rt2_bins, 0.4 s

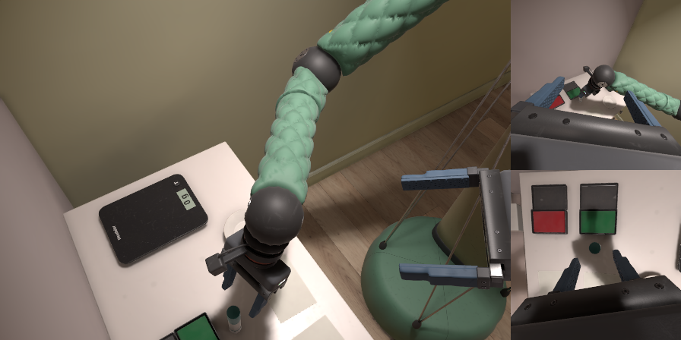R 833 -56 133, 34 8 -94, 24 -97 0, 60. L 671 74 440, 66 -64 -39, -70 -71 0, 110. Camera 951 182 858, -32 -51 -80, -85 52 0

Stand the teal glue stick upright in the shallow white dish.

0 132 129 116 128 128 128 115 128 128 128 128 128 128 0
